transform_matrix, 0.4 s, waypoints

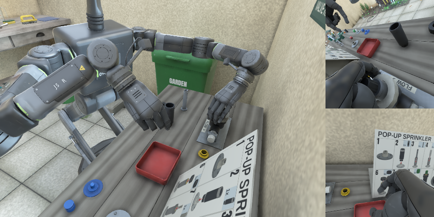R 519 -135 187, 11 40 -91, 97 -26 0, 22, tips 15 21 124, 15 72 126, 7 44 74, -10 41 66, -21 39 60. L 578 150 82, 0 0 -100, 30 95 0, 79, tips 16 0 124, 21 -94 125, 4 -94 125, -13 -94 122, -27 -93 108. Base. Camera 769 -434 511, -52 63 -58, 76 65 2
right matrix: 0.231 0.967 0.112 0.519 0.878 -0.256 0.405 -0.135 0.420 0.005 -0.908 0.187; gripper: 0.022; thumb: 0.015 0.021 0.124; index: 0.015 0.072 0.126; middle: 0.007 0.044 0.074; ring: -0.010 0.041 0.066; little: -0.021 0.039 0.060
left matrix: -0.953 0.304 0.000 0.578 0.304 0.953 -0.004 0.150 -0.001 -0.003 -1.000 0.082; gripper: 0.079; thumb: 0.016 0.000 0.124; index: 0.021 -0.094 0.125; middle: 0.004 -0.094 0.125; ring: -0.013 -0.094 0.122; little: -0.027 -0.093 0.108
base: 0.000 0.000 0.000

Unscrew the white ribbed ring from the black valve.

right matrix: 0.231 0.967 0.112 0.519 0.878 -0.256 0.404 -0.136 0.419 0.005 -0.908 0.187; gripper: 0.023; middle: 0.007 0.044 0.075; little: -0.021 0.040 0.060
left matrix: -0.961 0.276 -0.002 0.578 0.276 0.961 -0.003 0.150 0.001 -0.003 -1.000 0.082; gripper: 0.056; thumb: 0.014 -0.007 0.124; index: 0.021 -0.089 0.125; middle: 0.004 -0.089 0.125; ring: -0.013 -0.089 0.122; little: -0.027 -0.086 0.109
